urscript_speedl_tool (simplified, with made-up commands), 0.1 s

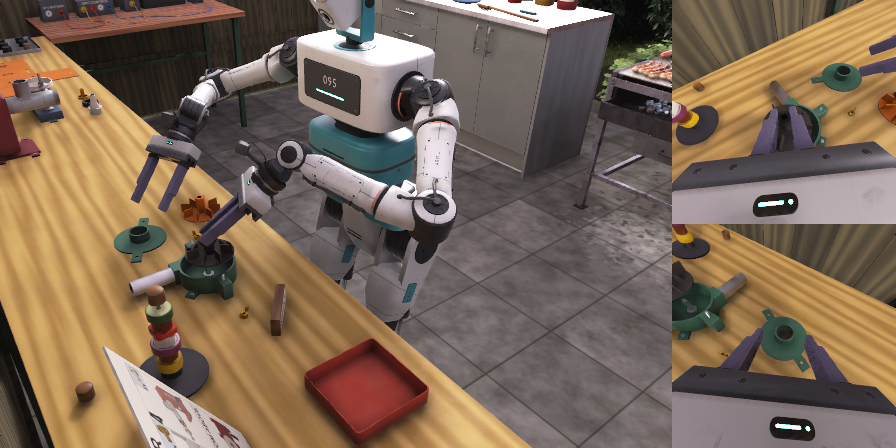R -457 706 1231, -35 67 -65, -88 -1 47, 78. L -273 669 1024, -74 66 -13, -17 0 98, 21. Base. Camera 792, 0 53 85, 100 0 0

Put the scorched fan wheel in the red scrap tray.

right: speedl(in_tool([-0.052, -0.042, -0.182, 0.66, -0.20, -0.66]), a=5)
right: rq_move(116)
left: speedl(in_tool([-0.068, -0.204, -0.105, 0.35, -0.06, -0.31]), a=5)
left: rq_move(255)
set_base([0.000, 0.000, 0.00])
